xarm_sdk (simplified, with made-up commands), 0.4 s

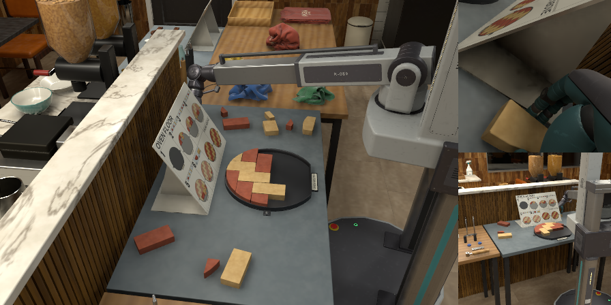R 796 49 826, 0 1 -100, -13 99 1, 35, tips 16 20 121, 24 70 123, 7 70 123, -8 30 75, -17 31 65. Base. Camera 131 1312 1745, 31 -75 -59, -93 -37 -2
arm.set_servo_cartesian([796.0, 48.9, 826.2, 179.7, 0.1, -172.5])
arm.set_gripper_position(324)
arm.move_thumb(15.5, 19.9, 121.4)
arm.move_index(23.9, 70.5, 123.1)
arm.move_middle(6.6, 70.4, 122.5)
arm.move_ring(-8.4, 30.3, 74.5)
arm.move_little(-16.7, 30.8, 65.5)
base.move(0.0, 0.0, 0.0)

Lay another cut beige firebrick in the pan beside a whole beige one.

arm.set_servo_cartesian([796.2, 32.8, 853.0, 179.7, 0.1, -172.5])
arm.set_gripper_position(188)
arm.move_thumb(16.9, 44.2, 114.5)
arm.move_index(22.8, 57.8, 120.5)
arm.move_middle(5.5, 57.8, 118.9)
arm.move_ring(-8.3, 28.7, 68.3)
arm.move_little(-15.3, 30.1, 59.8)
base.move(0.1, 0.0, 0.0)
